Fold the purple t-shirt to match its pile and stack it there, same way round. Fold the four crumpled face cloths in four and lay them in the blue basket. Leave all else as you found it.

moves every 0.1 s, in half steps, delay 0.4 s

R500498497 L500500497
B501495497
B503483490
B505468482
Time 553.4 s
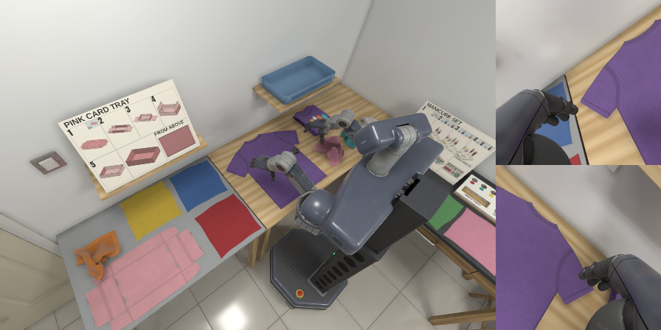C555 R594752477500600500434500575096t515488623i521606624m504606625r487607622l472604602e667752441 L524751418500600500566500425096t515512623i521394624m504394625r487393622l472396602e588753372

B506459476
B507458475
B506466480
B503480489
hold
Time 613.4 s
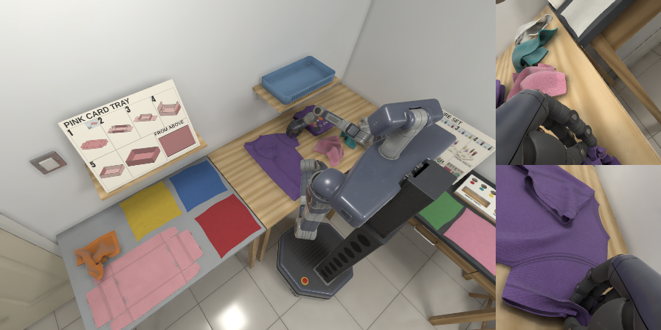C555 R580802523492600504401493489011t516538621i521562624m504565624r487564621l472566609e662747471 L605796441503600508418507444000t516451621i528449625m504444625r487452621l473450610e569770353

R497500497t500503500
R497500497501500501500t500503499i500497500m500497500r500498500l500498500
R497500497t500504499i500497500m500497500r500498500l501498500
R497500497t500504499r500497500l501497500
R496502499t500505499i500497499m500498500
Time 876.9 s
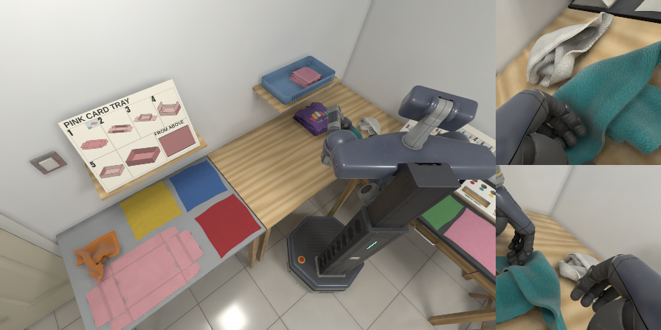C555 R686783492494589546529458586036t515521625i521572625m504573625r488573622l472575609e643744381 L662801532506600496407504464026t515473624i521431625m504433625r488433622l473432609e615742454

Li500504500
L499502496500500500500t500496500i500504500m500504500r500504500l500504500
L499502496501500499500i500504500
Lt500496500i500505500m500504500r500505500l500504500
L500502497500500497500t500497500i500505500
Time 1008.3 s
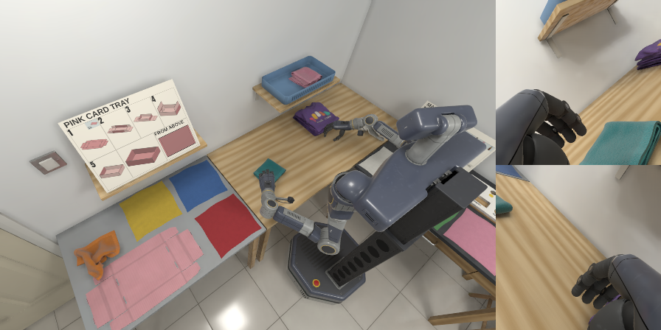C555 R628777500471596497411474538047t515516624i521578625m504578626r487578622l472580609e724746442 L534774420510581558510557418035t515478624i521428626m504428625r487428622l472425609e594767335

R473504484503488500500
R451508473504478501500t500498500i500502500m500502500r500502500l500502500
R438510469504474501500
R436510467506474500500t500497500i499502500m500502500r500502500l500502500
R436510467506474500500t500498500e467496541
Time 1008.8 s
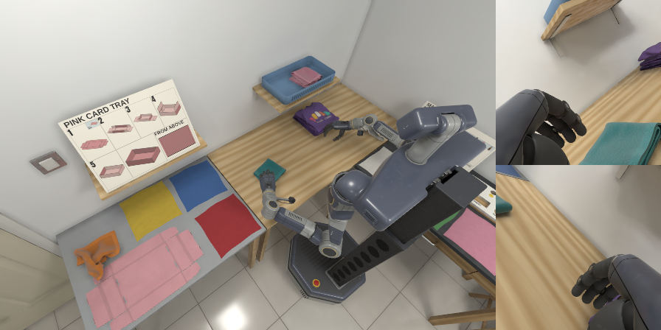C555 R627777499471596497411474536048t515516624i521578625m504578626r487578622l472580609e723746443 L534774420510581558510557419035t515478624i521428626m504428625r487428622l472425609e594767335

R436508467504474501500t500498500i500502500m500502500r500502500l500502500e463494542
R438510469504474501500e458496540
R438510469504474501500t500498500i500502500m500502500r500502500l500502500
R438510466506474500500r500502500
R438508466506474500500t500497500i500502500m500502500r500502500l500502500
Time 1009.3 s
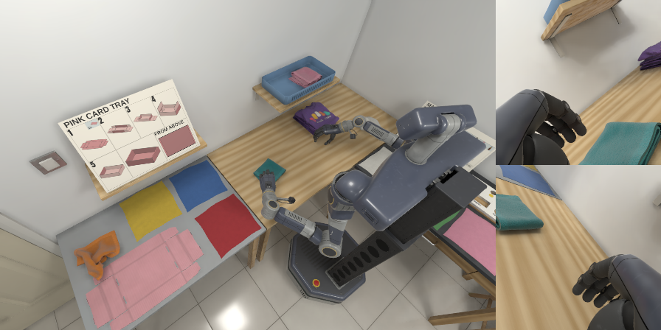C555 R610780491472596494405472512053t515513624i521580625m504581626r487581622l472583609e714746453 L534775420510581558510557419035t515478624i521428626m504428625r487428622l472425609e594767335

R438510469504476501500r500502500
R438510469504476501500t500498500i500502500m500502500r500502500l500502500e442490533
R438510469504474501500e439486533
R438510469504474501500t500498500i500502500m500502500r500502500l501501500
R438510469504474501500l501501500
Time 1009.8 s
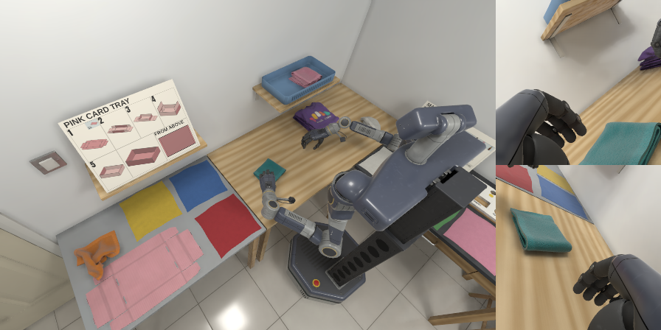C555 R593783483473596491405472487058t515510624i521583625m504583626r487583622l472586609e699745463 L534775420510581558510557419035t515478624i521428626m504428625r487428622l472425609e594767335

R438508466504474501500t500498500i500502500m500502500r500502500l500502500
R438508466504474501500i500502500l500501500
R438510469506474500500t500498500i500502500m500502500r500502500l500501500
R438510469506474500500i500502500l500501500e418478508
R438510469504474501500t500497500i500502500m500502500r500502500l500502499e415476503
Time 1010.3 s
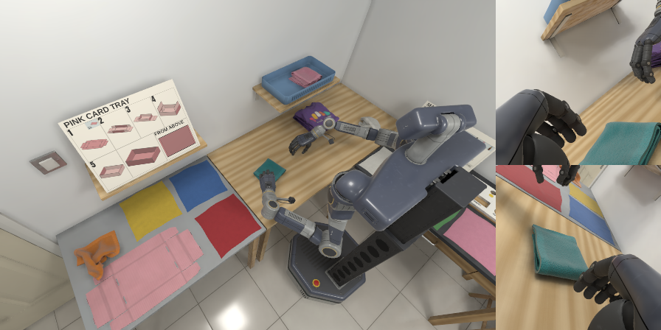C555 R574787473476596488412473461063t515508624i521586625m504586625r487586622l473589609e681742469 L534775420510581558510557419035t515478624i521428626m504428625r487428622l472425609e594767335

R438510469504474501500r500502500
R442508470504476501500
R466504480
R492500492501496501500
R503498500
